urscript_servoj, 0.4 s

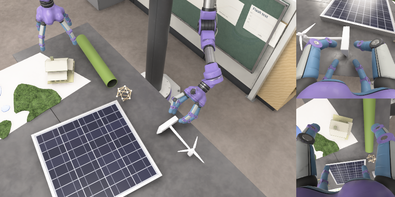R joints -4 98 110 -115 101 101, 459 -523 1061, 0 0 -100, 38 93 0, 195, tips 0 -110 179, 109 0 179, 0 109 179, -109 0 179. L joints 18 4 78 67 -71 103, 738 134 827, 57 -59 -57, -15 -76 63, 79, tips 0 49 179, 50 0 178, 0 -50 178, -50 0 178. Camera 1508 -20 1995, -59 -1 -80, -7 100 4
servoj([-0.0646, 1.7134, 1.9210, -2.0045, 1.7619, 1.7592]) # right
rq_move(0) # right
set_thumb([0.000, -0.110, 0.179]) # right
set_index([0.109, 0.000, 0.179]) # right
set_middle([0.000, 0.109, 0.179]) # right
set_ring([-0.109, 0.000, 0.179]) # right
servoj([0.3181, 0.0670, 1.3530, 1.1647, -1.2326, 1.7998]) # left
rq_move(152) # left
set_thumb([0.000, 0.049, 0.179]) # left
set_index([0.050, 0.000, 0.178]) # left
set_middle([0.000, -0.050, 0.178]) # left
set_ring([-0.050, 0.000, 0.178]) # left

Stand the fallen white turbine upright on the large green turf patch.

servoj([-0.0646, 1.7136, 1.9204, -2.0025, 1.7600, 1.7591]) # right
servoj([0.3769, 0.0215, 1.2212, 1.1209, -1.1578, 1.7220]) # left
rq_move(169) # left
set_thumb([0.000, 0.040, 0.179]) # left
set_index([0.044, 0.000, 0.178]) # left
set_middle([0.000, -0.044, 0.178]) # left
set_ring([-0.044, 0.000, 0.178]) # left
